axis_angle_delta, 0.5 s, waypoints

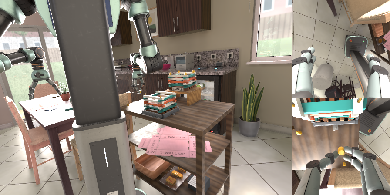R 355 -279 142, 0 0 -100, -49 87 0, 10, tips 0 -14 145, 12 15 146, -12 12 146. L 260 300 220, 0 0 -100, 0 -100 0, 126, tips 0 75 145, 12 -74 147, -12 -74 147. Base. Camera -769 -44 385, 94 -24 -26, -27 -96 -9

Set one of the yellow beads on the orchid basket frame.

right position: -10.4 -1.6 2.0; rotation: 0.13 0.40 0.91 0.8; gripper: 0.0; thumb: 0.0 0.3 -0.1; index: 0.0 -0.4 -0.1; middle: 0.0 0.0 0.0
left position: 0.0 0.0 0.0
base: 0.0 0.0 0.0
